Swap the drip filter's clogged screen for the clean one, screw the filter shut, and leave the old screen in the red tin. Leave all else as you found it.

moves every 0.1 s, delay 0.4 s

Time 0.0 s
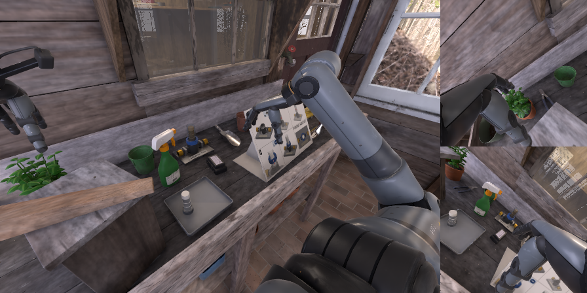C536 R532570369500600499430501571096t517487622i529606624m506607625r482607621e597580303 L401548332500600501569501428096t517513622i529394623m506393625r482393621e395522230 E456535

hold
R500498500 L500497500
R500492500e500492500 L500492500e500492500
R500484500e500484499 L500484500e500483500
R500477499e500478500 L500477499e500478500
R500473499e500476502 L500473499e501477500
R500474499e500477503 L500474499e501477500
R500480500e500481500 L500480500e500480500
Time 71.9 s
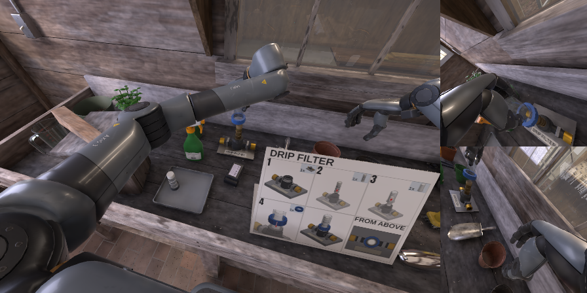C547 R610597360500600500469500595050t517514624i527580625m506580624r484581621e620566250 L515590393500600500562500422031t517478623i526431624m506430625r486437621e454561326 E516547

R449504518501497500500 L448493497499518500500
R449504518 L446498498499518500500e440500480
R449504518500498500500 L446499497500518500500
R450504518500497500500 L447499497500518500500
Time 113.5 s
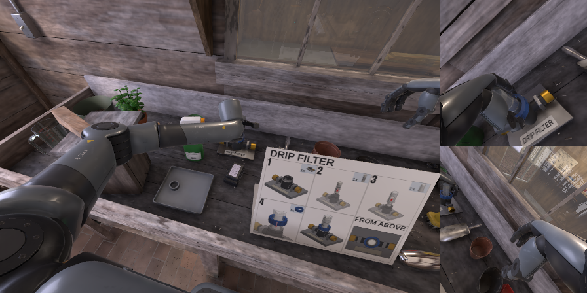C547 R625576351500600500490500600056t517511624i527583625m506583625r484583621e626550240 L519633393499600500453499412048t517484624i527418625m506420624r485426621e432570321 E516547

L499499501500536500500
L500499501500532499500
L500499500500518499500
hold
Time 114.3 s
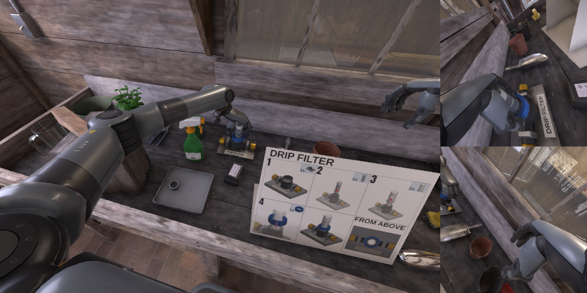C547 R625576351500600500490500600056t517511624i527583625m506583625r484583621e626550240 L519633393500600500401500488048t517484624i527419625m506420624r485426621e441568324 E516547

L499499500500499500500t500498500i500501500m500501500
Lt500501500i500499500m500499500r500499500
L500499500500499500500t500502500i500499500m500499500r500498500
L500499500500498500500t500502500i500499500m500498500r500497500
L500499500500494500500t500502500i500498500m500498500r500497500
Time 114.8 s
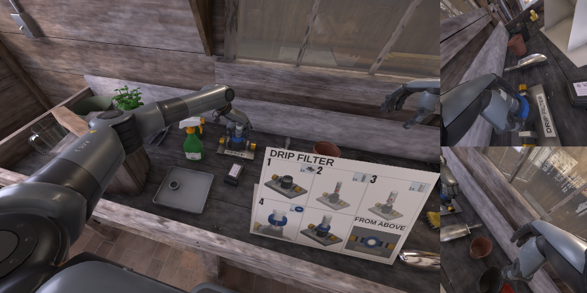C547 R625576351500600500490500600056t517511624i527583625m506583625r484583621e626550240 L519633393500600500401500489049t516484624i527418625m506419625r485426621e441568324 E516547

L499500500500483500500t500508500i501494500m500494500r499491500
L500500499500471500500t500511500i501491500m500491500r499486500e476490498
L500500497500465500500i501494500m500494500e477497496
L501500497500463499500i500498500e483511493
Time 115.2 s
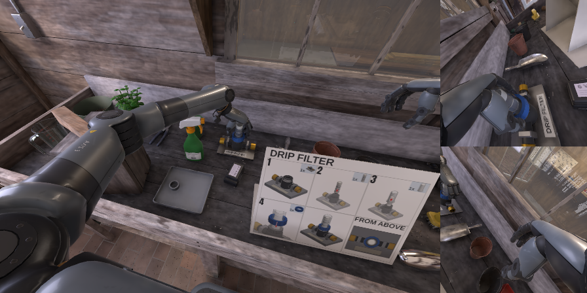C547 R625576351500600500490500600056t517511624i527583625m506583625r484583621e626550240 L519633394500600500401500484054t516487624i527416625m506417625r485423621e440567324 E516547

L502500498500462499500t501502500r500498500
L502500499500458499500
L502500500500453500500
L501501500500448500500
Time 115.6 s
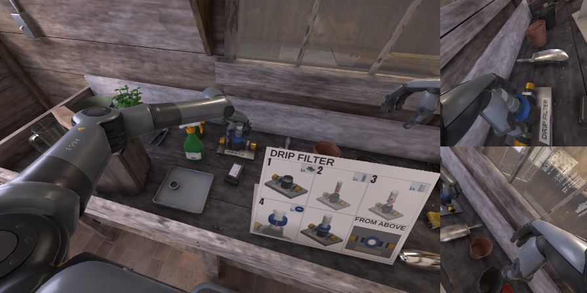C547 R625576351500600500490500600056t517511624i527583625m506583625r484583621e626550241 L519633393499600500416499445071t516496624i528409625m506410625r484410621e431567323 E516547

L501500501500446500500
L501501501500446501500
L501500501500445501500
L501501500499447501500e559501497
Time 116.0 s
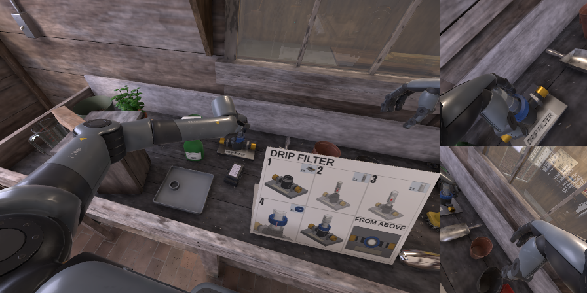C547 R625576351500600500490500600056t517511624i527583625m506583625r484583621e626550240 L519633393500600499468499405072t517498624i528409625m506410625r483409621e436575321 E516547

L501501500499448501500
L500501499499454502500e563484492
L500501497499473501500
L499498499500491501500
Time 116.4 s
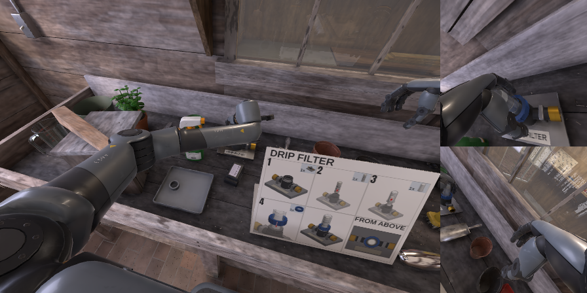C547 R625576351500600500490500600056t517511624i527583625m506583625r484583621e626550240 L519633394501600500546500411072t517498624i528409625m506410625r483409621e456579321 E516547

L498500499
hold
L500500500500500500500
Lr500501500
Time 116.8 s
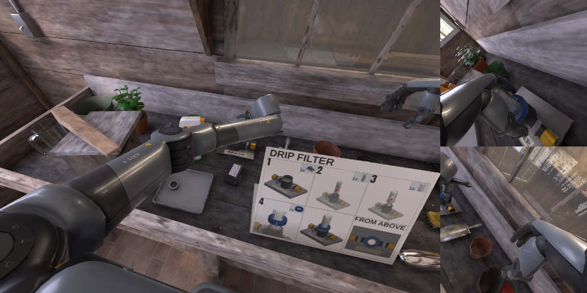C547 R624576351500600500490500600056t517511624i527583625m506583625r484583621e625550241 L519633393500600500585500447072t517498624i528409625m506410625r483409621e473574318 E516547

Lt500495500i499506500m500506500r501507500
Lt500489500i499511500m500512500r501512500
L499500499t500489500i499511500m500512500r501512500
Lt500490500i499510500m500505500r500505500
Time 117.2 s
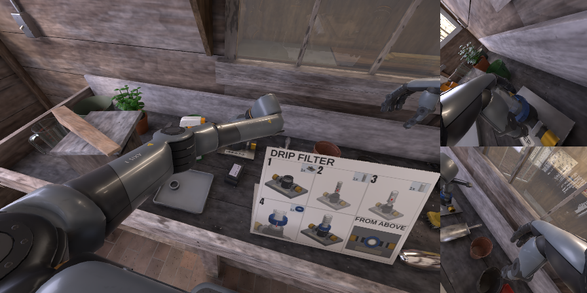C547 R625576351500600500490500600056t517511624i527583625m506583625r484583621e626550240 L520633393500600500585500447072t517498624i528409625m506410625r483409621e474574318 E516547

Lt500497500i500505500m500500499r500505500
Lt500500499i500501500m500502500r500505500
Lt500494499i500503499m500504499
Lt500489499i500507499m500506499
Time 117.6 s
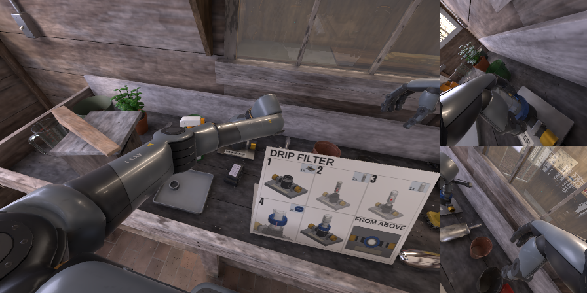C547 R625576351500600500490500600056t517511624i527583625m506583625r484583621e626550241 L519633393500600500585500447052t517488624i527419625m506420625r485421621e473574318 E516547

L500500500500513500500t501487499i499508499e482508502
L500499500500533500500t501486499i499510499m500507499r500502500
L499499499500546499500m500508499
L499499499501552499500r500502500
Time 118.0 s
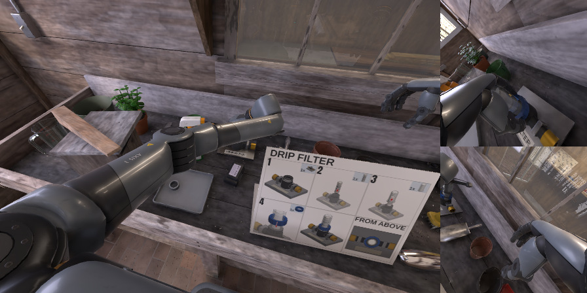C547 R625576351500600500490500600056t517511624i527583625m506583625r484583621e626550240 L519633393500600500585500447050t517487623i527420625m506420625r485426621e473574318 E516547

L499499499501554500500
L500499498500555500500e450491501
L500499498500555500500
L499499498500555499500
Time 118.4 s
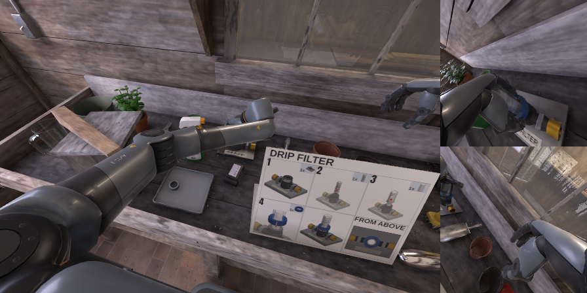C547 R625576351500600500490500600056t517511624i527583625m506583625r484583621e626550240 L519633393500600500547500412048t517486624i526421625m506421625r485428621e451579321 E516547

R500499499 L499499499500551499500
L499499499500544499500
L498499500500539499500
L498499501500537499500
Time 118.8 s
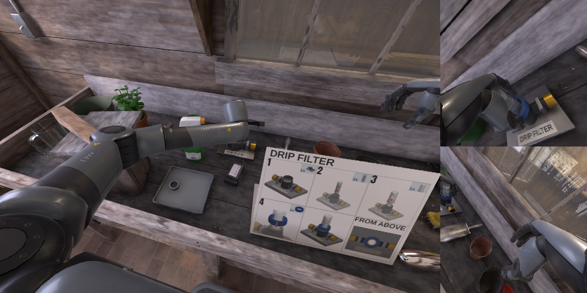C547 R625576351500600500490500600056t517511624i527583625m506583625r484583621e626550240 L519633393499600500467499405048t517485624i526421625m506420625r485428621e433574321 E516547

L498499501500537500500
L498499501500537500500
L499499501500528500500
R499500500 L498499500499513499500
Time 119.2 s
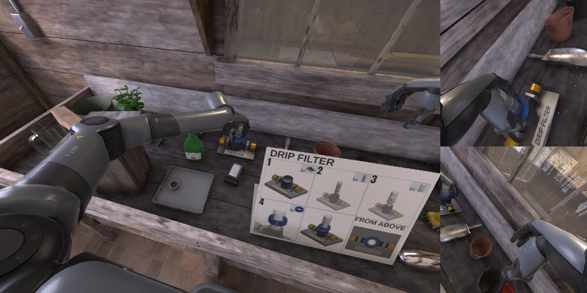C547 R625576351500600500490500600056t517511624i527583625m506583625r484583621e625550240 L519633393499600500416500445048t517485624i527421625m506420625r485428621e432568322 E516547

L498499500
hold
R499499499 L499499500t500488498
Lt500494499i500505499m500504499
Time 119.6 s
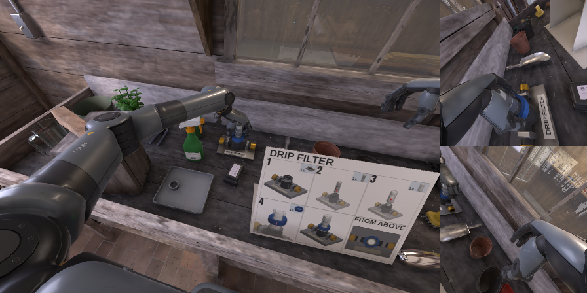C547 R625576351500600500490500600056t517511624i527583625m506583625r484583621e625550240 L519633393500600501401500488048t518485624i526421625m506421625r485428621e441569324 E516547

L499499500500499500500t500501500i500499500m500499500
Lr500499500
Lt500502500i500499500m500498500r500498500
L499499500500498500500t500502500i500498500m500498500r500497500
L499499500500496500500t500503500i500497500m500497500r500496500
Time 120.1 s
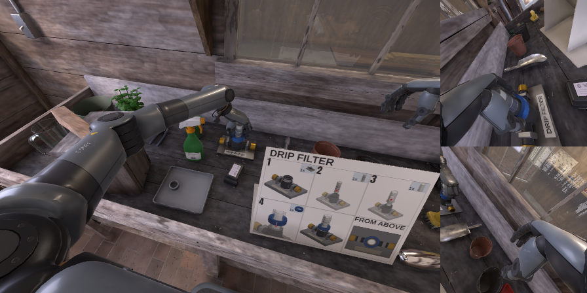C547 R625576351500600500490500600056t517511624i527583625m506583625r484583621e625550240 L519633393500600500401500489049t517486624i527420625m506420625r485428621e441569324 E516547

L499500500500487500500t500509500i501491500m500493499r499486500
L500500500499473500500t500510500i501490500m500492499r499485500e479493498
L500500498499465500500i501494500r499487500e477499496
L501499498500462500500i500499500e482512492
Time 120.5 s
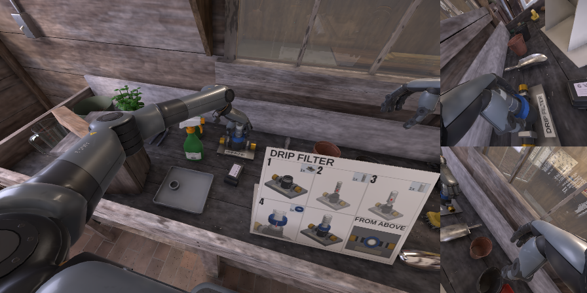C547 R625576351500600500490500600056t517511624i527583625m506583625r484583621e626550240 L519633393500600500401500486055t517488624i527417625m506416625r485425621e440569324 E516547

L502500498500460499500t500501500
L502500499500457499500
L502501499500453500500
L502501500500448500500
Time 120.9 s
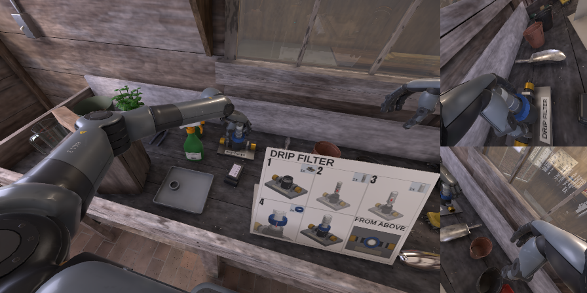C547 R625576351500600500490500600056t517511624i527583625m506583625r484583621e626550240 L518633393499600499414499448073t517497624i528408625m506409624r484410621e432570322 E516547

L501501500500446500500
L501501500500445501500e544510501
L501500501500446501500
L501500501500447501500
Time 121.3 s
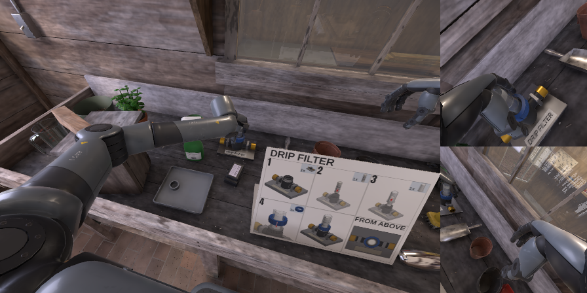C547 R625576351500600500490500600056t517511624i527583625m506583625r484583621e626550240 L519633393500600499466499406073t517498624i528409625m506409624r483409621e436577320 E516547

L501501500499448501500
L501502499498453502500e565481491
L500500498499471502500
L499498498500489501500
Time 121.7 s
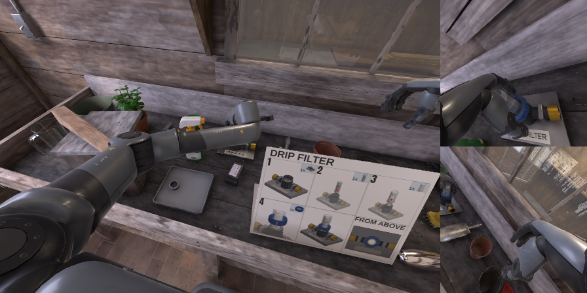C547 R625576351500600500490500600056t517511624i527583625m506583625r484583621e626550241 L519633394502600500544500410073t517498624i528409625m506409624r483409621e456580320 E516547

hold
hold
L500500500
hold
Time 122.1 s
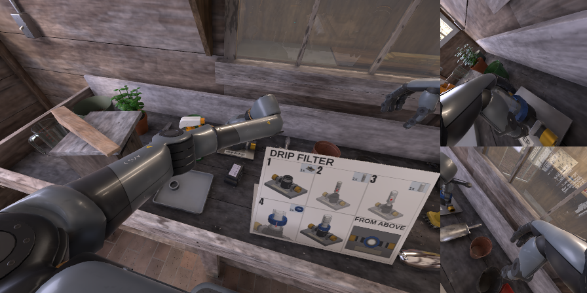C547 R624576351500600500490500600056t517511624i527583625m506583625r484583621e625550241 L519633394500600500585500447073t517498624i528409625m506409624r483409621e473575318 E516547

Lt500495500i500505500m500506500r500505500
Lt500489500i499510500m500511500r501511500
Lt500489500i499511500m500512500r501512500
Lt500489500i499511500m500511500r501511500
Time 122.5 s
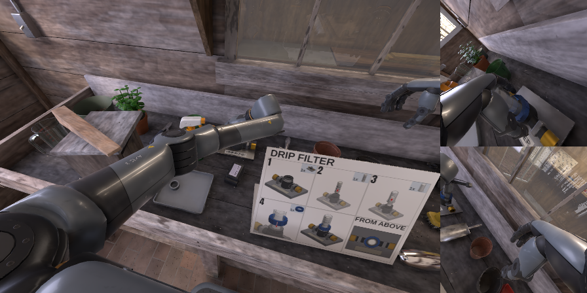C547 R625576351500600500490500600056t517511624i527583625m506583625r484583621e626550240 L520633393500600500585500447073t517498624i528409625m506409624r483409621e475575317 E516547

Lt500497500i500505500m500505500r500505500
Lt499500500i500501500m500500499r500504500
Lt500494499i500503499m500501499
Lt501487498i500506499m500503499
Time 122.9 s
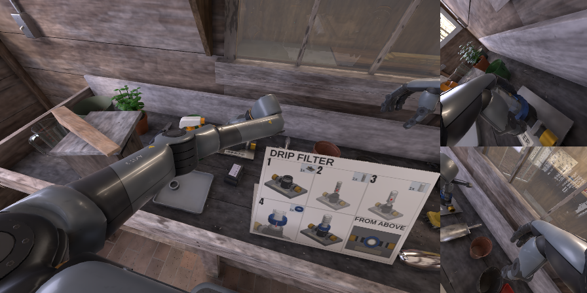C547 R625576351500600500490500600056t517511624i527583625m506583625r484583621e626550241 L520633393500600500585500447052t517488624i527419625m506420624r484420621e474575317 E516547

L500500499500511500500t501487498i499507499
L500499500500530500500t501486498i499510499m500507499r500501500e458515506
L499499500501544500500r500502500
L498499500501551499500t501487499
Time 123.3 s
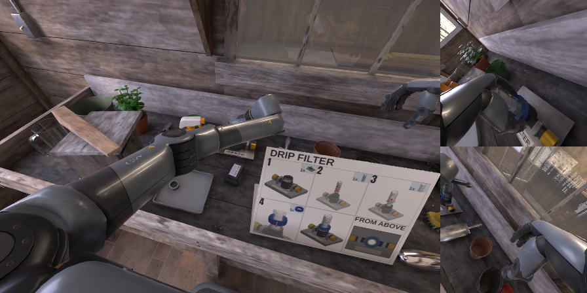C547 R625576351500600500490500600056t517511624i527583625m506583625r484583621e626550240 L520633393500600500585500447050t517486623i527420625m506420624r485425621e474575317 E516547

L499499499500554499500e441498504
L499499499500555500500
L499499499500555500500
L499498499500555499500e464485500
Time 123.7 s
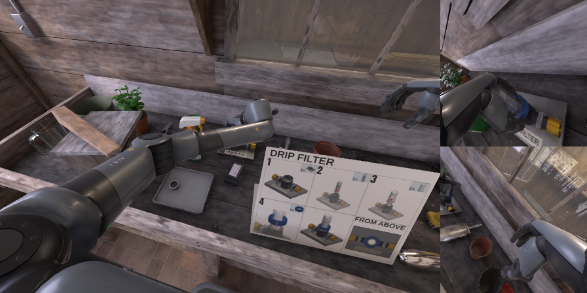C547 R625576351500600500490500600056t517511624i527583625m506583625r484583621e626550240 L520633393500600500542500409049t517486623i526421625m506421624r485427621e453581320 E516547

L499498499500552499500
L499498499501546499500
L499499500500541499500
L499499501500538499500
